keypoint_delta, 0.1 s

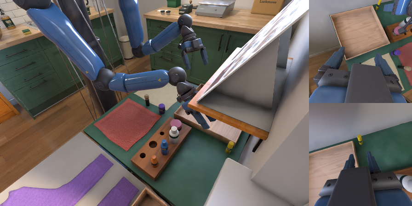R 181 501 414, 54 68 -50, -69 2 -72, 40. L 191 424 736, 24 76 -60, -93 0 -38, 94. Base. Camera 608, -5 68 74, 100 7 0

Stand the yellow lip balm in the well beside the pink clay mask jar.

R525516466515481498519480494 L500500500 B500500500
